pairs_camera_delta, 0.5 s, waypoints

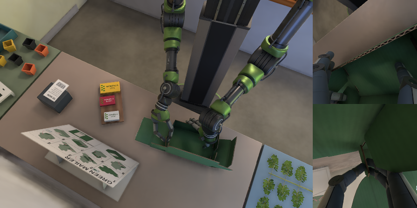R 43 166 1049, 21 97 9, 96 -19 -19, 0, tips 0 -6 145, 12 9 146, -12 10 148. L 200 146 1075, -22 11 97, 49 87 1, 126, tips 0 75 145, 12 -74 147, -12 -74 147. Base. Camera 1936, 1 -44 -90

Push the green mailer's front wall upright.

R: position x=+1 y=-4 z=+12 rotation rx=+0.4 ry=+0.1 rz=+0.1 thumb thumb_x=+0 thumb_y=+9 thumb_z=-4 index index_x=+0 index_y=-8 index_z=-4 middle middle_x=+0 middle_y=-14 middle_z=-5 | L: position x=+0 y=+1 z=+2 rotation rx=+0.9 ry=-0.9 rz=-1.2 grip=-1 thumb thumb_x=+0 thumb_y=+0 thumb_z=+0 index index_x=+0 index_y=+0 index_z=+0 middle middle_x=+0 middle_y=+1 middle_z=+0 | base forward=+0 left=+0 turn_left=+0.0
